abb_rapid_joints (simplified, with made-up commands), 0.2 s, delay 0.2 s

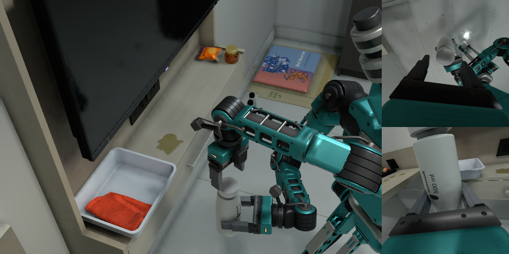R joints 22 14 -63 115 -62 -102 -111, 451 -124 887, 86 -50 -8, -50 -86 1, 70. L joints 128 -17 -117 51 141 -87 172, 450 -123 1053, 0 -1 -100, -92 -40 0, 75. Torso joints 120. Camera 766 567 1946, -23 -69 -69, -93 36 -5
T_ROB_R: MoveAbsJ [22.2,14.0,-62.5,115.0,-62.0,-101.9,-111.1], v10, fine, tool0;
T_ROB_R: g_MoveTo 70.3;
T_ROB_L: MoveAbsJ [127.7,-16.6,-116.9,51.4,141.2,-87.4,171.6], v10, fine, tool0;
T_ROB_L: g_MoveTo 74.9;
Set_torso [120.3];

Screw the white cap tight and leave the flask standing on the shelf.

T_ROB_R: MoveAbsJ [22.2,14.0,-62.5,115.1,-62.0,-102.0,-111.2], v10, fine, tool0;
T_ROB_R: g_MoveTo 54.6;
T_ROB_L: MoveAbsJ [126.2,-16.6,-120.3,56.1,141.9,-81.4,172.4], v150, fine, tool0;
T_ROB_L: g_MoveTo 68.9;
